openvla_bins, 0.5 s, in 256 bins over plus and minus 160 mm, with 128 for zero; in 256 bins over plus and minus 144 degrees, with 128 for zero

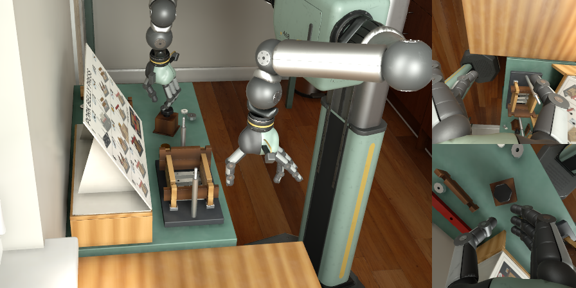R -172 -138 1907, -4 72 69, 90 32 -29, 24, tips 0 -22 145, 23 20 147, 0 20 147, -23 20 147. L 91 81 1445, -6 83 55, -98 4 -17, 96, tips 0 58 145, 23 -102 129, 0 -56 147, -23 -102 129. Base. Camera 1078, 6 -83 -55

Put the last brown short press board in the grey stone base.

70 118 194 137 111 110 49 128 128 128 128 128 128 128 128 128 128 128 128 128 128 128 128 128 128 195 128 128 128 128 128 128 128 128 128 128 128 128 128 128 128
